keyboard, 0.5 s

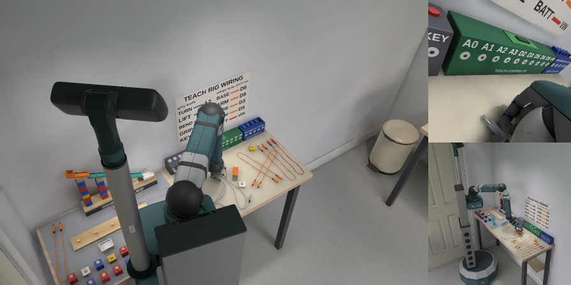R 24 1453 1205, -11 99 5, 38 0 92, 2, tips 18 33 107, 18 58 108, 6 43 74. Base. Camera 1449, 1 71 70, 100 -1 0

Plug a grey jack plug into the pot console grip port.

> d2 s1 x2 thumb 1 14 -9 index 2 -11 -8 middle 0 0 -5
